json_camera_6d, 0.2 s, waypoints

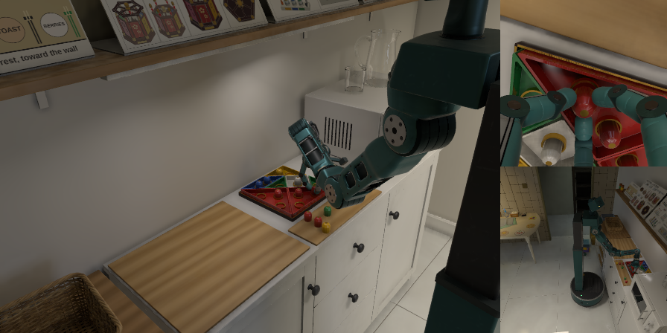R 227 72 1396, 4 88 47, -83 29 -47, 20, tips 0 -17 152, 16 9 152, -17 10 152. Base. Camera 1568, -4 -88 -47
{"arm": {"position": [0.227, 0.072, 1.396], "rotation": [0.552, 0.371, -0.747, -0.833, 0.289, -0.472], "gripper": 0.020, "thumb": [0.000, -0.017, 0.152], "index": [0.016, 0.009, 0.152], "middle": [-0.017, 0.010, 0.152]}, "base": [0.000, 0.000, 0.000]}

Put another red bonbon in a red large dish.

{"arm": {"position": [0.227, 0.076, 1.398], "rotation": [0.552, 0.369, -0.748, -0.833, 0.290, -0.471], "gripper": 0.006, "thumb": [0.000, -0.009, 0.148], "index": [0.006, 0.004, 0.147], "middle": [-0.006, 0.003, 0.147]}, "base": [0.000, 0.000, 0.001]}
